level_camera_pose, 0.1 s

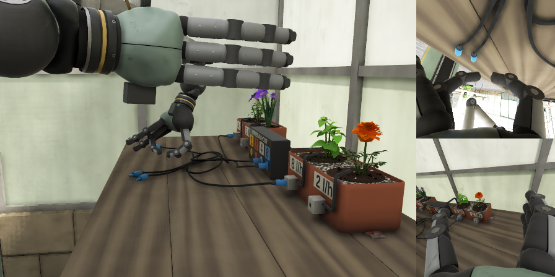R 33 -16 428, 86 7 50, 50 5 -87, 126, tips 0 -75 145, 23 74 147, 0 74 147, -23 74 147. L -118 219 908, -32 79 -52, 91 11 -41, 15, tips 0 17 129, 23 -103 129, 0 -15 130, -23 -101 131. Base. Camera 1099, 0 19 98, 100 0 0
R508496357586507550550505413126t500500500i500500500m500500500r500500500 L470555477468579448591511459015t500500500i500500500m500500500r500500500 B500500500

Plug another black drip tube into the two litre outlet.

L463558475456579457579511440015r500497497
